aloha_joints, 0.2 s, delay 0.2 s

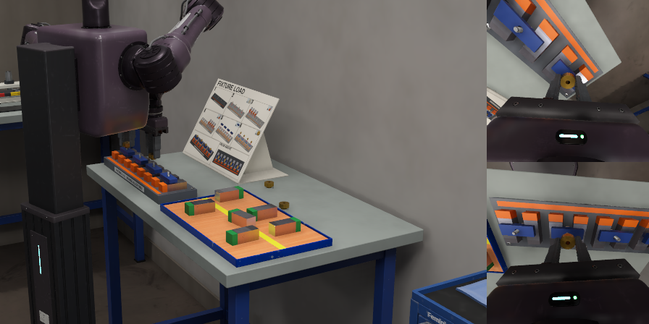R joints 118 -16 -121 102 -48 19 -144, 326 113 89, 0 0 -100, 14 99 0, 28. L joints 95 73 -110 115 -76 -5 157, 391 334 71, 0 0 -100, -43 90 0, 27. Torso joints 790. Base. Camera -1169 -1711 744, 69 66 -28, 69 -72 0
[1.664, 1.278, -1.918, 2.013, -1.327, -0.090, 2.740, 0.25, 2.052, -0.286, -2.105, 1.772, -0.829, 0.324, -2.514, 0.26, 0.790, 0.000, 0.000, 0.000]

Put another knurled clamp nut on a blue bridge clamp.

[1.656, 1.275, -1.921, 2.009, -1.318, -0.093, 2.732, 0.17, 2.053, -0.288, -2.110, 1.772, -0.823, 0.324, -2.534, 0.17, 0.790, 0.000, 0.000, 0.000]
